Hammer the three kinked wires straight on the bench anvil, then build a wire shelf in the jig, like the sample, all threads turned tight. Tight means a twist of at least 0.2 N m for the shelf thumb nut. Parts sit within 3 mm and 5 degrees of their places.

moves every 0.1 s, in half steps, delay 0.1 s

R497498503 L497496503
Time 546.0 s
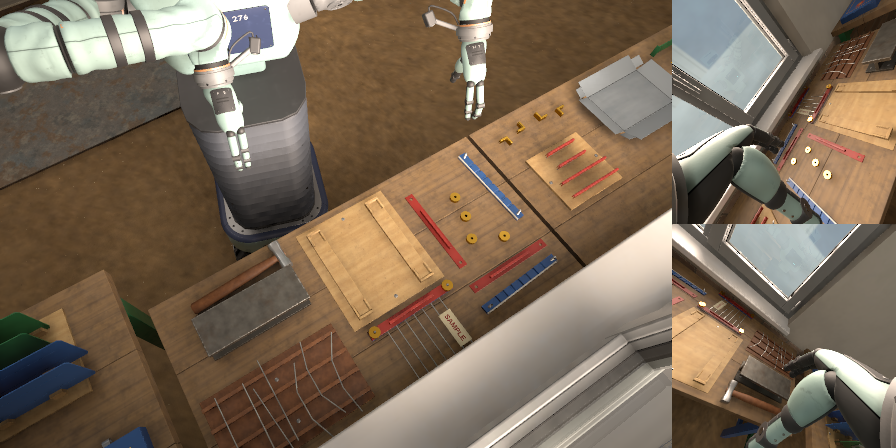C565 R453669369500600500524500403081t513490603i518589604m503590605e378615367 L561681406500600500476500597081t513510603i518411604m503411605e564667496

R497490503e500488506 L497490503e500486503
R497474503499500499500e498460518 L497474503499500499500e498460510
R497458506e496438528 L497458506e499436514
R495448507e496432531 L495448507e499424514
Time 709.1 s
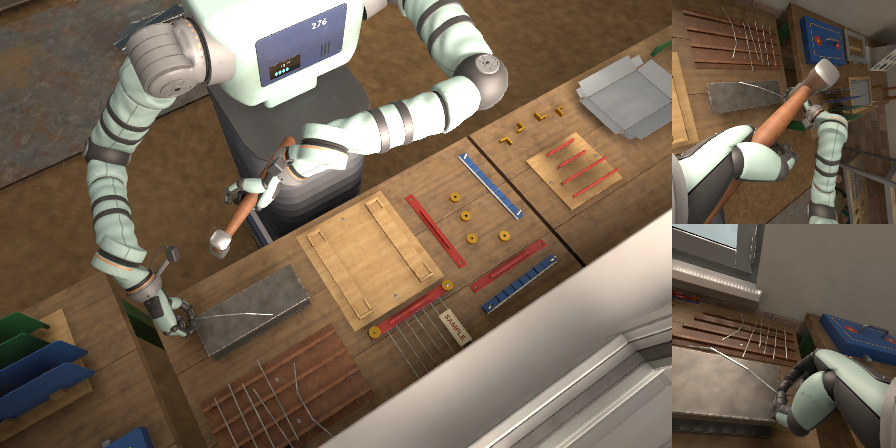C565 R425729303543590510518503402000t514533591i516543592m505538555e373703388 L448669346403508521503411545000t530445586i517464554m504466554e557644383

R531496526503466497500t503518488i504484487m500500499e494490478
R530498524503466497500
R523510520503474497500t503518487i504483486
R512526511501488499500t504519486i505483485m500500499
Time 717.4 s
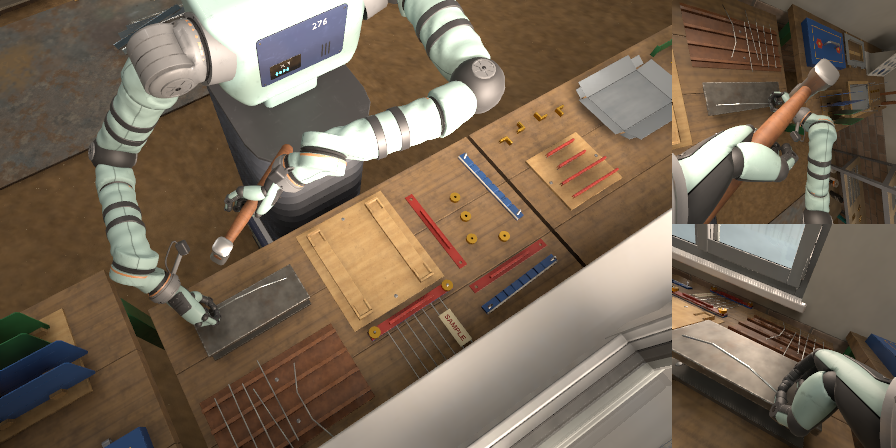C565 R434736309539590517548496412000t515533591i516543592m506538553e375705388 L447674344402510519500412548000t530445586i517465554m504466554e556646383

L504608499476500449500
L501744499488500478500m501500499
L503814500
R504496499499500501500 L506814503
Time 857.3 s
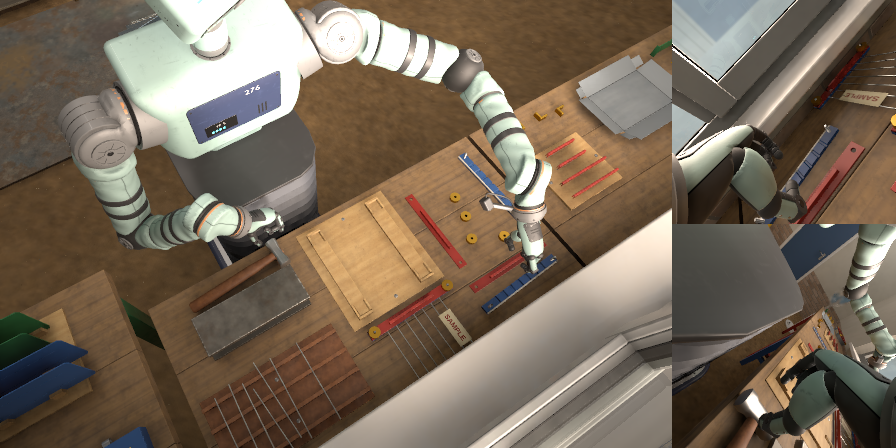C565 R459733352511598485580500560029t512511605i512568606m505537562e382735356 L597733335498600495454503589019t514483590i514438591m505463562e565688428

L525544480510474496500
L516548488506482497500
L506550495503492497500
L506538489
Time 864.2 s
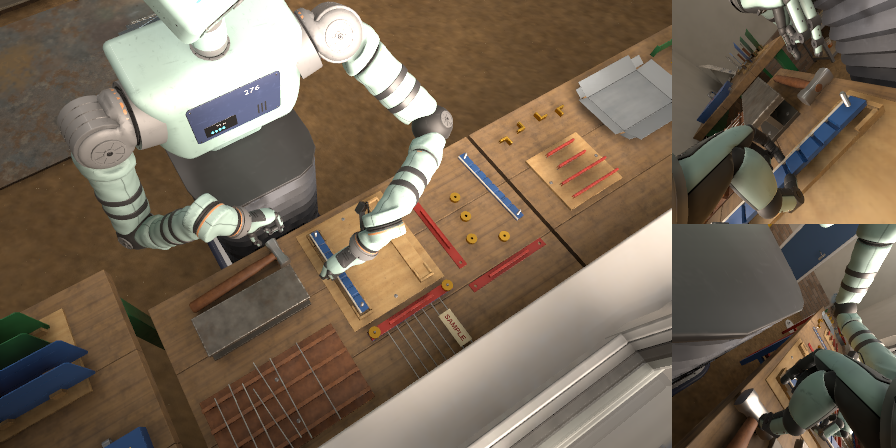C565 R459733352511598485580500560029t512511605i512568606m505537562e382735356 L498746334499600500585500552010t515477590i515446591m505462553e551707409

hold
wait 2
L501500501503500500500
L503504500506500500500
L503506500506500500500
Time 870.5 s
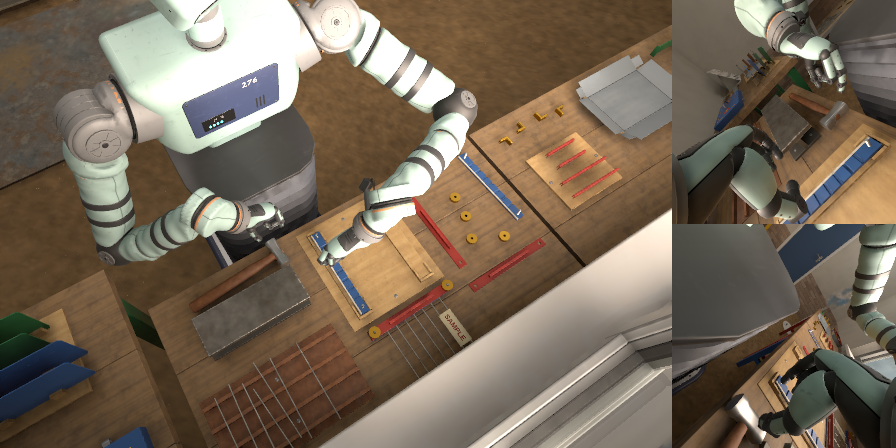C565 R460728353513598486580498560029t512511605i512568606m505537562e378727344 L499721334500600504586498552020t514483591i514438591m505464562e559687404

B500541500
B500551500
B500557501
B500559501
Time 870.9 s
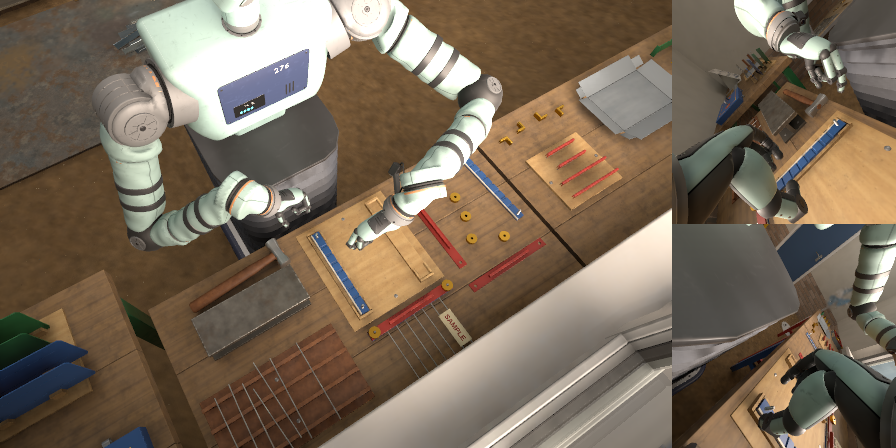C565 R480728365513598486580498560029t512511605i512568606m505537562e398727356 L520721347499600503585499552020t514483591i514438591m505464562e579687417

B500557500
B500551500
B500541501
R494498500500500500500 B500529501
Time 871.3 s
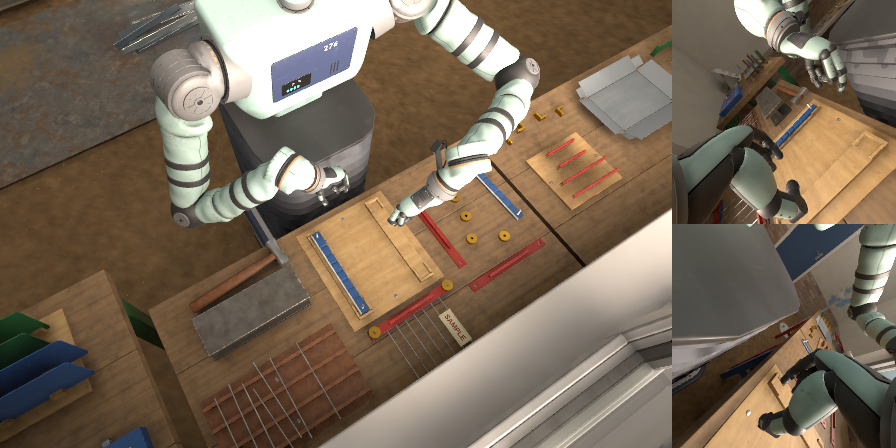C565 R498728377512598486580499560029t512511605i512568606m505537562e414727366 L538721358499600503585499552020t514483591i514438591m505464562e594687426

L492496497 B500515500
R492498497
hold
hold
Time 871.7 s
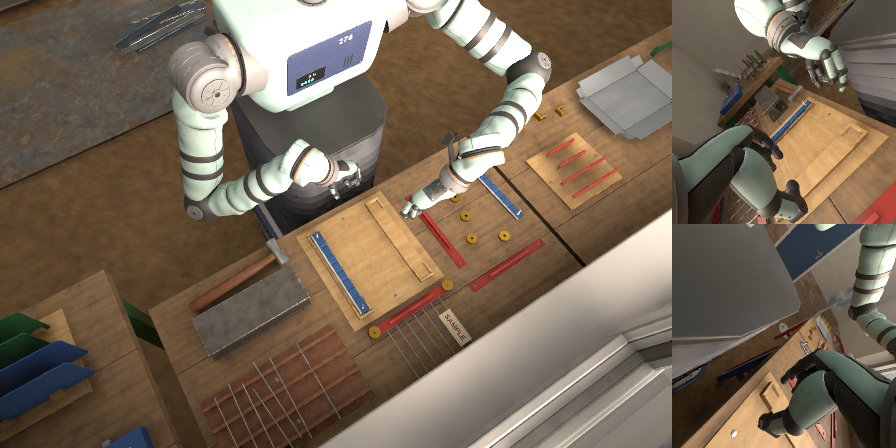C565 R502728379512598486580499560029t512511605i512568606m505537562e420727370 L542721361499600503585499552020t514483591i514438591m505464562e601687430

hold
hold
hold
hold
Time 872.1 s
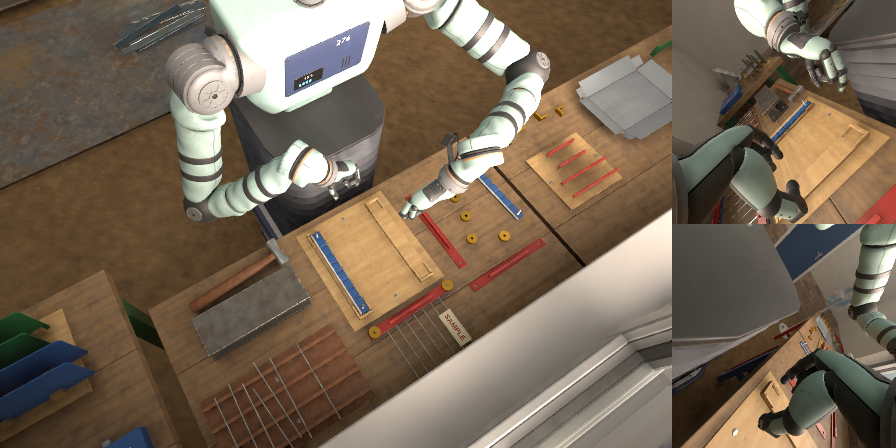C565 R503728379512598486580499560029t512511605i512568606m505537562e421727369 L542721361499600503585499552020t514483591i514438591m505464562e601687430

hold
R499488482
R503476459
R506466438
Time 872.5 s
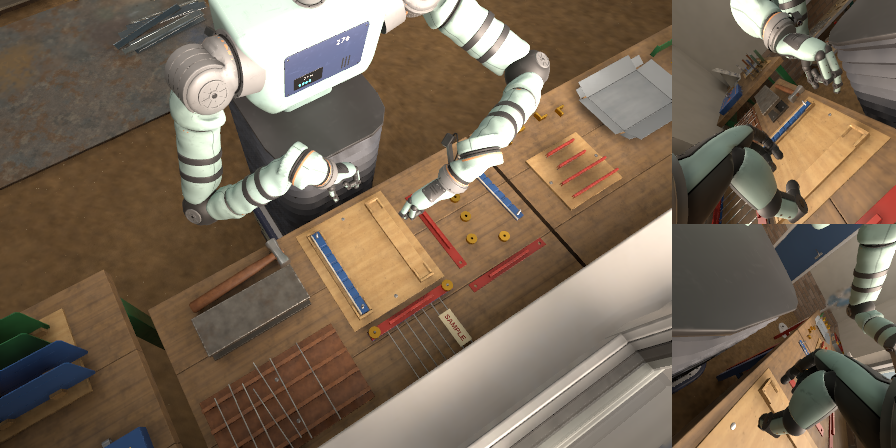C565 R503726375513598486580498560029t512511605i512568606m505537562e421725364 L542721361499600503585499552020t514483591i514438591m505464562e601687430

R505458422500502500500e510466434
R503456417501508499500e507466442
R500460419503516500500e501468450
R496470436504526502500e494478470
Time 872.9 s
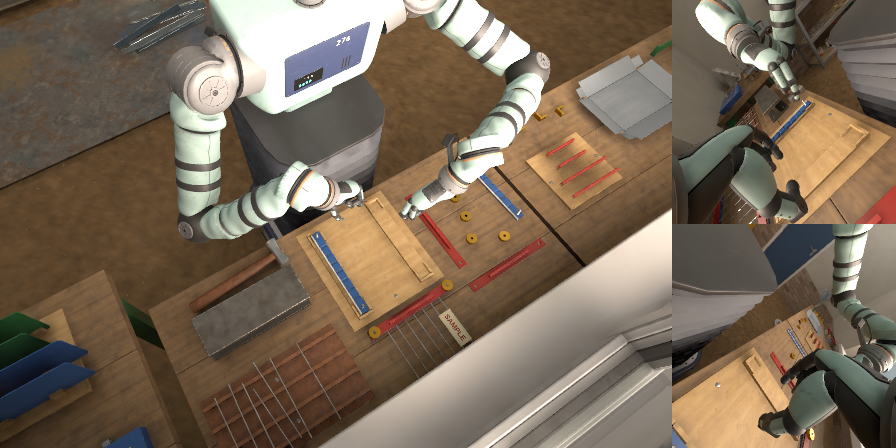C565 R504718357511598487584498555029t512511605i512568606m505537562e422717351 L542721361499600503585499552020t514483591i514438591m505464562e601687430

R494482454504532502500
R490486463504534502500
R489488464506534500500
R490488466506534500500
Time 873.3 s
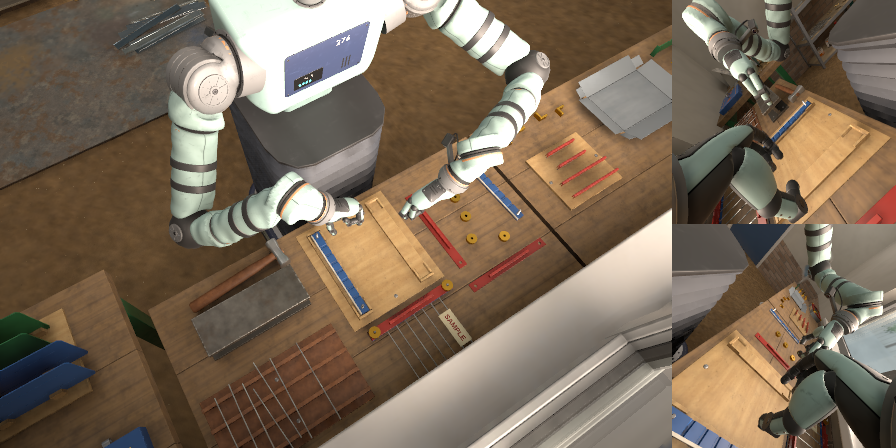C565 R502715347507599489595497532029t512511605i512568606m505537562e419714349 L542721361499600503585499552020t514483591i514438591m505464562e601687430

R490488466506534500500e494496497
R490488466506534500500e497496497
R490488466504534502500e496494493
R490488466504534502500e496490490
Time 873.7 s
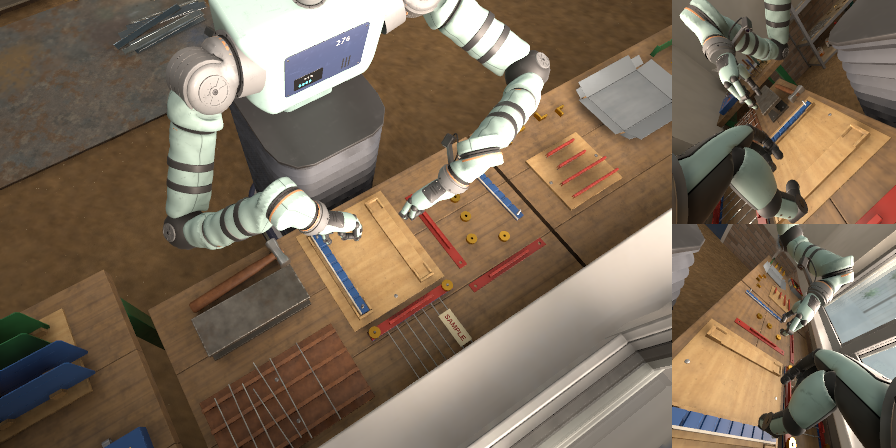C565 R500713339504600492600497506029t512511605i512568606m505537562e418713347 L542721361499600503585499552020t514483591i514438591m505464562e601687430

R490486466507534502500e496488490
R490486466507536502500e498488489
R490488466506534500500
R492490467504532502500
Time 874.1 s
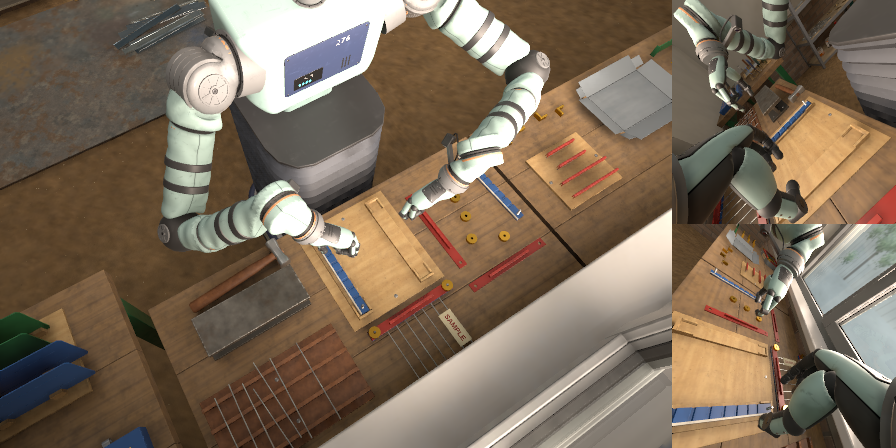C565 R498711332502600496598498482029t512511605i512568606m505537562e417711346 L542721361499600503585499552020t514483591i514438591m505464562e601687430

R492488470504530502500
R493490477503524500500
R494492484503518500500
R496494493
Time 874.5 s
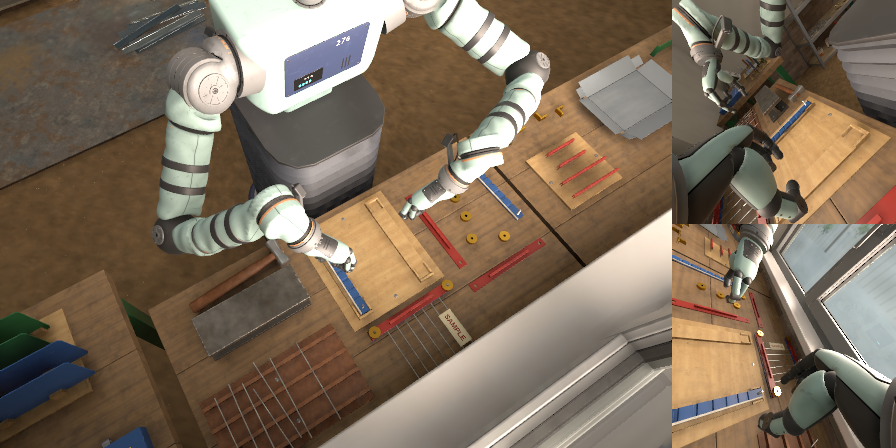C565 R496709326500600500593499462029t512511605i512568606m505537562e415708343 L542721361499600503585499552020t514483591i514438591m505464562e601687430

hold
hold
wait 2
R501498504
hold
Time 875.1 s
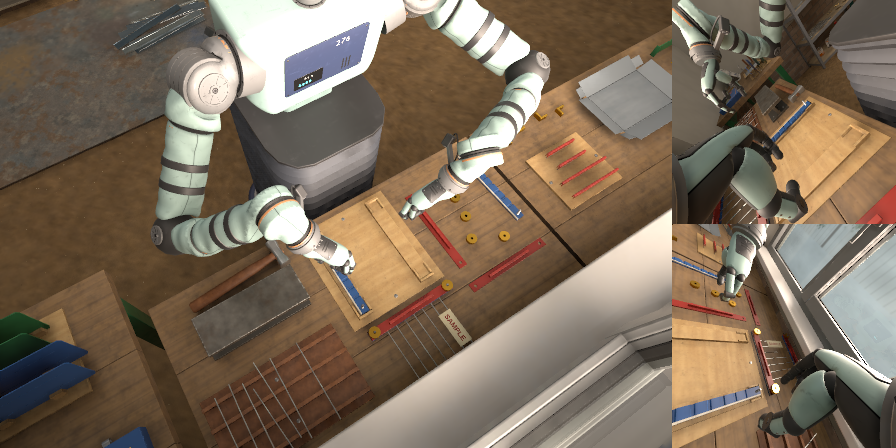C565 R496709325500600500592500460029t512511605i512568606m505537562e415707342 L542721361499600503585499552020t514483591i514438591m505464562e601687430

R501496504
hold
hold
hold
R499490501e492480491 L500492503e501490499
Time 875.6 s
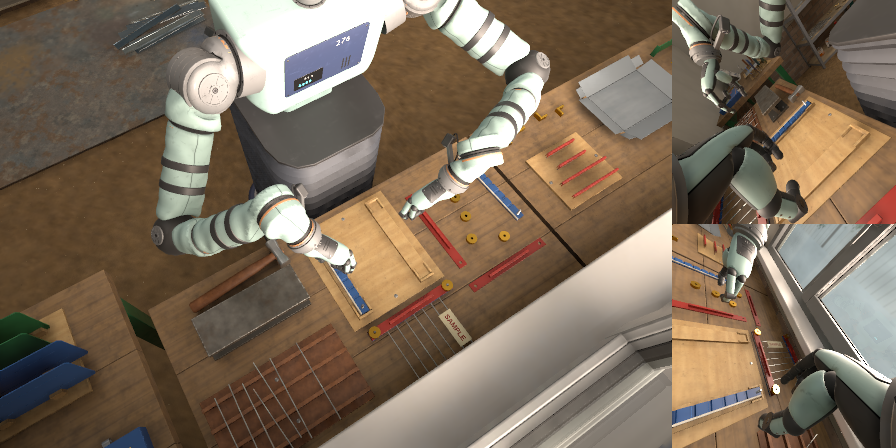C565 R496709325500600500592500460029t512511605i512568606m505537562e415707342 L542721361499600503585499552020t514483591i514438591m505464562e601687430

R500476503e466432474 L500478503e503462500
R500460503499500499500e453388469 L499460501499500499500e501438501
R497448503e456374475 L498448504e497428503
R497442503e468376480 L497444506e496428504
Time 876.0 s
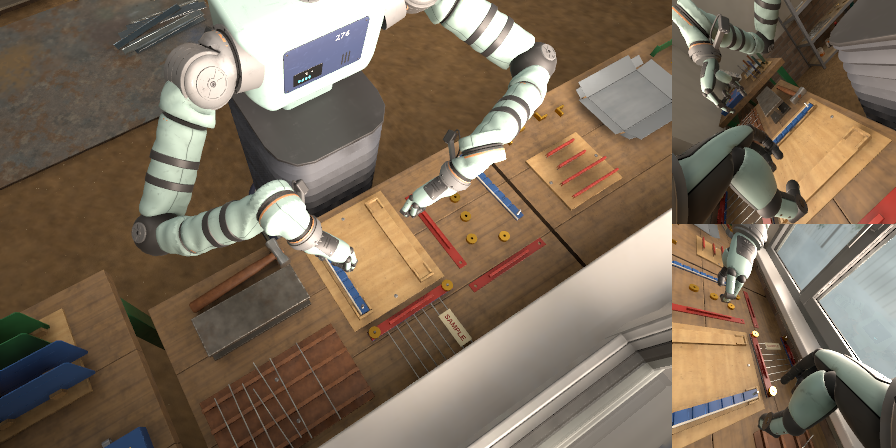C565 R496702325501600499592499460029t512511605i512568606m505537562e407686336 L542715360500600503585498552020t514483591i514438591m505464562e602675431

R499450501500500500500e481398491 L500452503e493438504
R500458500e487416498 L501458499e490446504
R501460501e490416498 L500458500e490448504
R501464501e492420500 L499464501e490450504
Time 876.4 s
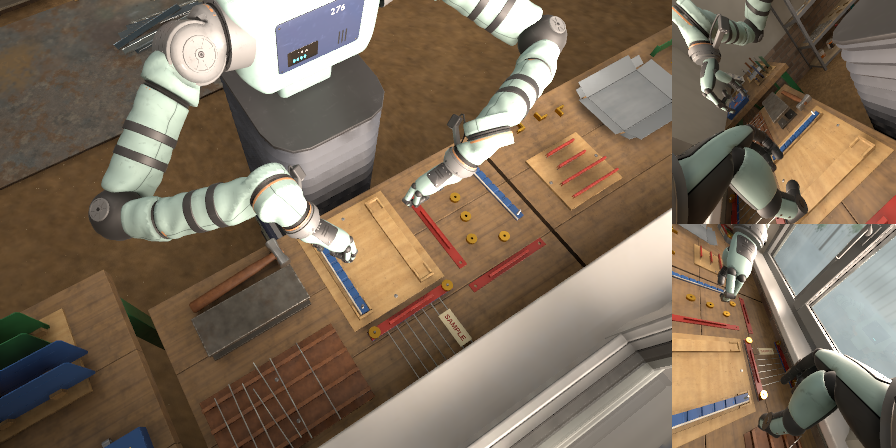C565 R496693325500600499592499460029t512511605i512568606m505537562e403669335 L542705361500600503585499552020t514483591i514438591m505464562e601664431

R499476501e493434501 L500478503501500501500e490462504
R499492501501500501500e496462498 Le494484503
Re500488497
hold
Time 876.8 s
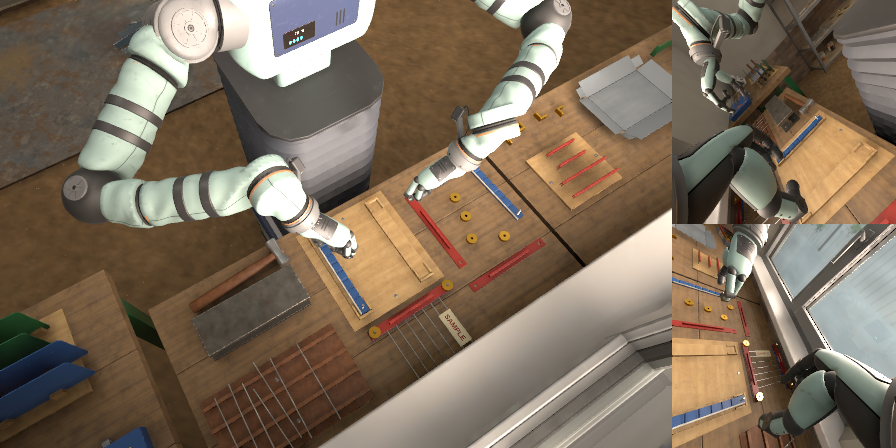C565 R496688325500600500592500460029t512511605i512568606m505537562e402655335 L542701361499600504586499552020t514483591i514438591m505464562e599656432

L500496500
hold
B500498500
B500490500
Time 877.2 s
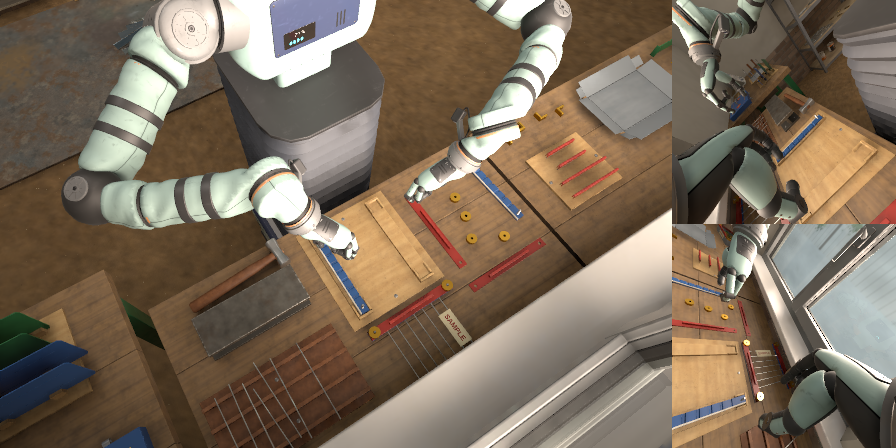C565 R496689325500600500592500460029t512511605i512568606m505537562e402655335 L542701360499600504585499552020t514483591i514438591m505464562e599656432

B500476500
B500462499
B500452499
B500445499
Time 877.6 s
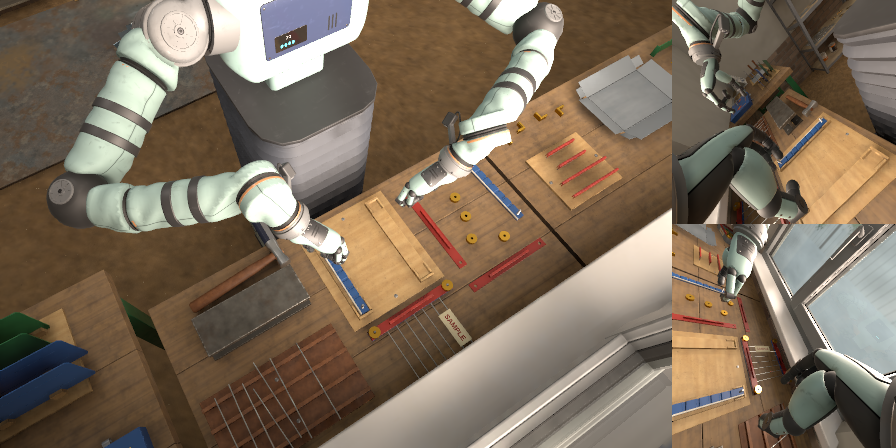C565 R487688319499600500592501460029t512511605i512568606m505537562e388654327 L532701355499600503586499552020t514483591i514438591m505464562e585656423

B500443499
B500446499
B500453499
B500464499
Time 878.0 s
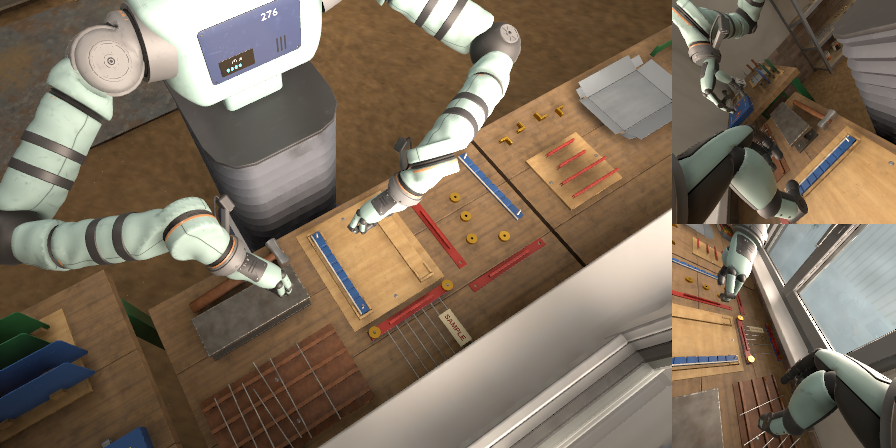C565 R466689307500600500592500460029t512511605i512568606m505537562e372654317 L511701342500600504586498551020t514483591i514438591m505464562e570656414

B500477500
hold
hold
hold
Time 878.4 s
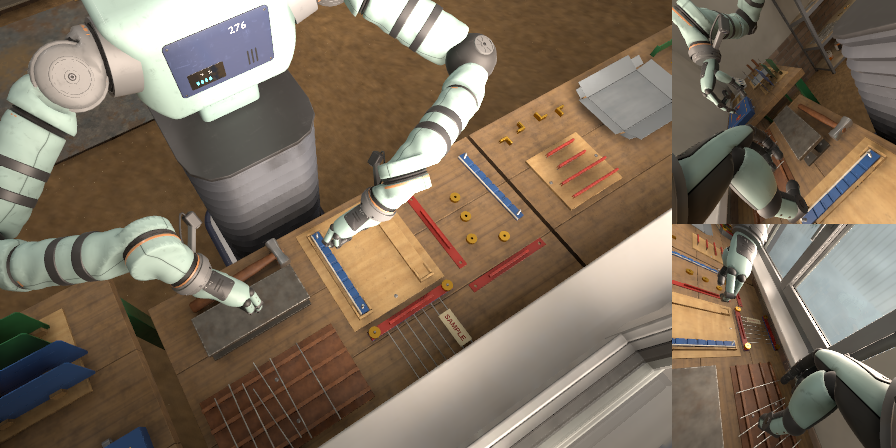C565 R457689301500600500592500460029t512511605i512568606m505537562e364655311 L502701336500600504586498551020t514483591i514438591m505464562e561656409

hold
hold
hold
hold
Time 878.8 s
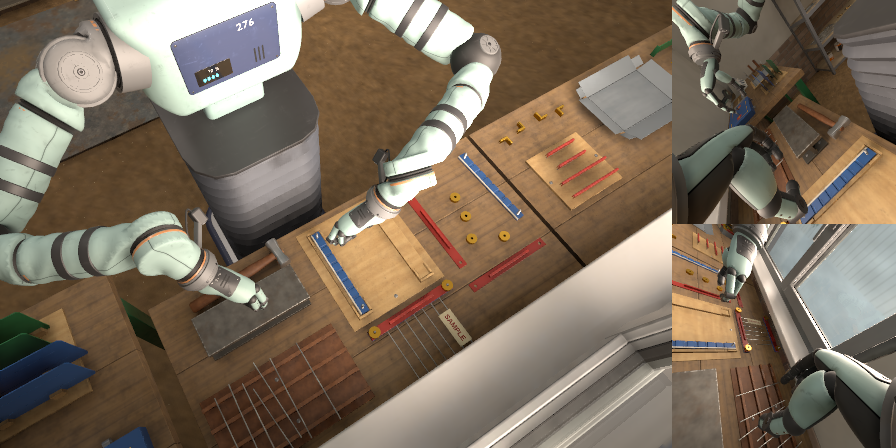C565 R458688302500600500592500460029t512511605i512568606m505537562e363654311 L503701337499600504586499552020t514483591i514438591m505464562e561656408

hold
hold
L511500509500492500500
L518502514500482500500
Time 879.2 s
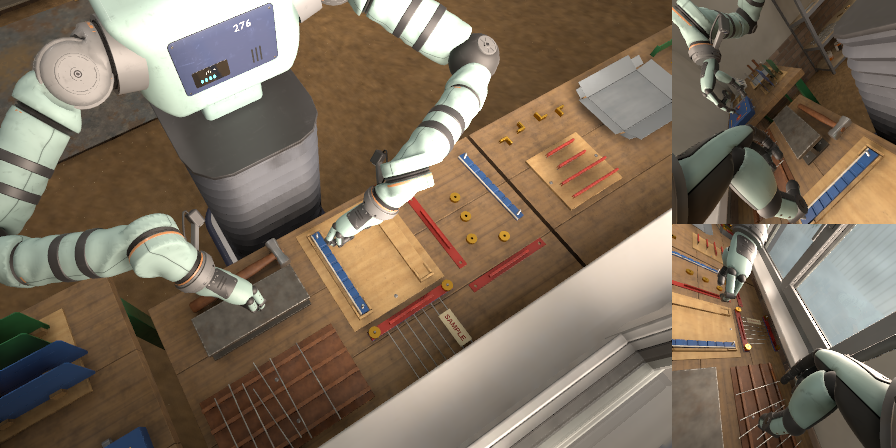C565 R458688301500600500592500460029t512511605i512568606m505537562e363654311 L503701337499600504586499551020t514483591i514438591m505464562e561656408

L525504518500474500500
L531504523500468500500
L536506527499464499500
L537506526499462499500
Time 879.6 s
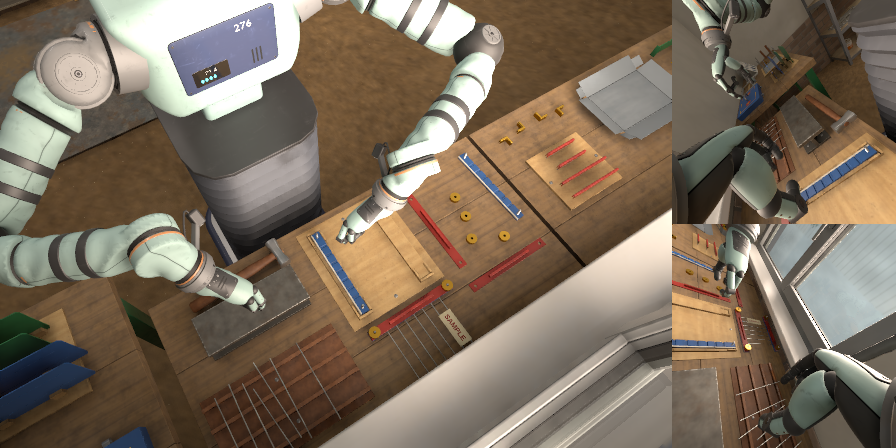C565 R458688302500600500592500460029t512511605i512568606m505537562e363654311 L510702341499600503572499569020t514483591i514438591m505464562e565655419

L537506526500464500500
L537506526500464500500
L536506524500464500500
L536508524500464500500
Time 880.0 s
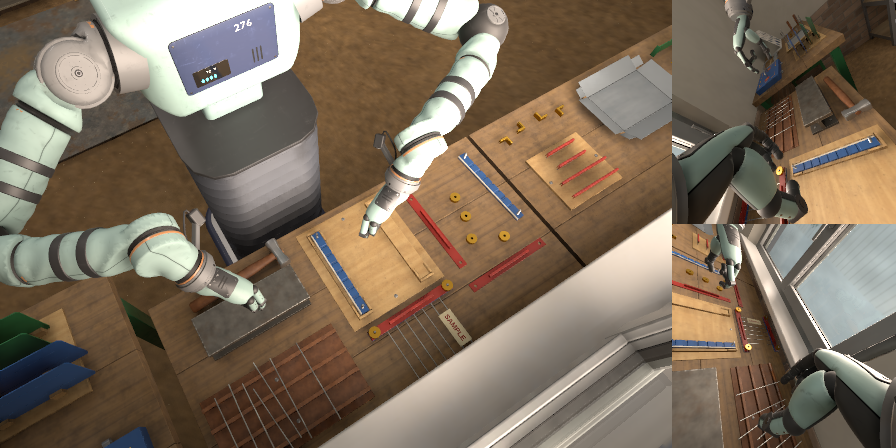C565 R458688302500600500592500460029t512511605i512568606m505537562e363654311 L517704346498600503552499585020t514483591i514438591m505464562e567655427

L534508526499464499500
L534506526500464497500
L536506524501462499500
L537506526500462500500
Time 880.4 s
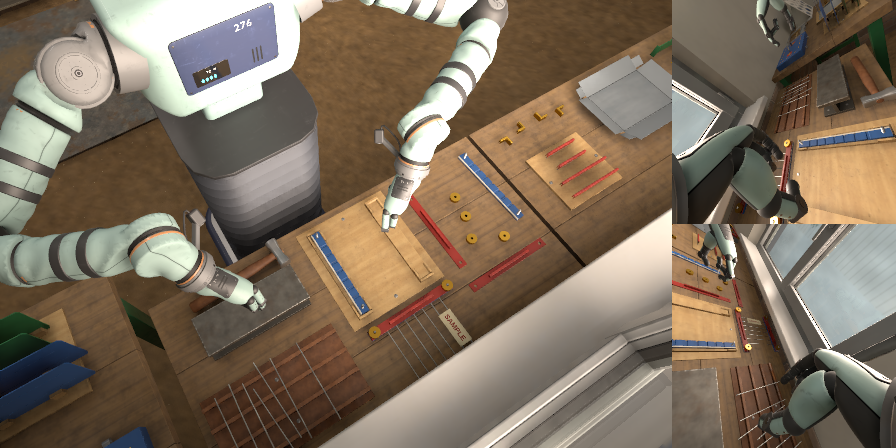C565 R458688302500600500592500460029t512511605i512568606m505537562e363654311 L526706351498600502523499597020t514483591i514438591m505464562e568654438

L537506526499464499500
L536506524499464499500
L536508524500464500500
L536508524500464500500
